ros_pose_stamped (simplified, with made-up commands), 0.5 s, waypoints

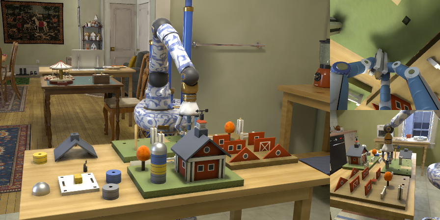R 511 155 61, 2 1 -100, -47 88 0, 10, tips 0 -26 145, 5 5 145, -4 3 144. Base. Camera 2021 96 488, -98 -3 -21, -3 100 2
pose: {position: {x: 0.5107, y: 0.1548, z: 0.0609}, orientation: {x: -0.243, y: 0.970, z: 0.002, w: 0.009}}
gripper: {position: 0.0095}
thumb: {thumb_x: 0.0000, thumb_y: -0.0262, thumb_z: 0.1451}
index: {index_x: 0.0045, index_y: 0.0050, index_z: 0.1453}
middle: {middle_x: -0.0043, middle_y: 0.0033, middle_z: 0.1445}
base: {forward: 0.0000, left: 0.0000, turn_left: 0.000}

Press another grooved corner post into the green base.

pose: {position: {x: 0.5107, y: 0.1551, z: 0.0631}, orientation: {x: -0.243, y: 0.970, z: 0.004, w: 0.008}}
gripper: {position: 0.0364}
thumb: {thumb_x: 0.0000, thumb_y: -0.0465, thumb_z: 0.1437}
index: {index_x: 0.0163, index_y: 0.0095, index_z: 0.1463}
middle: {middle_x: -0.0159, middle_y: 0.0093, middle_z: 0.1466}
